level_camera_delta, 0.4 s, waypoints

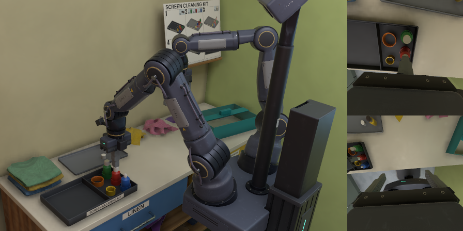R 51 561 1393, 0 100 0, 69 0 72, 110. L -166 762 1204, 0 100 0, 68 0 73, 0. Base. Camera 854, 3 41 91, 100 -7 0

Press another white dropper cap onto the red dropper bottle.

R500500500 L501513500500500500501 B500500500
